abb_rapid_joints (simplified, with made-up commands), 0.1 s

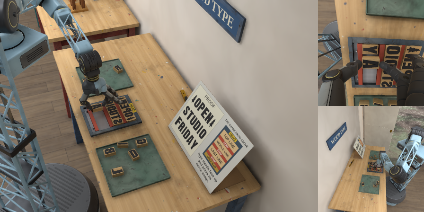R joints -30 104 -49 137 132 75 -80, 325 -196 931, 3 -2 -100, 79 -61 3, 47, tips 0 -37 176, 30 112 167, 0 34 178, -30 114 166. Torso joints 861. Base. Camera -603 -1003 2139, 64 31 -71, 49 -87 5
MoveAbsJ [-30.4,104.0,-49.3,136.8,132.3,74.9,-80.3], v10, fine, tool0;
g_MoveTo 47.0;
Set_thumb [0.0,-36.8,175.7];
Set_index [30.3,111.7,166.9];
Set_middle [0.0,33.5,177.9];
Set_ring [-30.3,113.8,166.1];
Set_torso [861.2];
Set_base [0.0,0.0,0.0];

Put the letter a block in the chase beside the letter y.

MoveAbsJ [-29.8,104.5,-48.8,136.1,132.8,75.1,-80.6], v30, fine, tool0;
g_MoveTo 32.0;
Set_thumb [0.0,-34.0,175.0];
Set_index [30.3,111.3,167.1];
Set_middle [0.0,28.7,176.9];
Set_ring [-30.3,117.4,163.1];
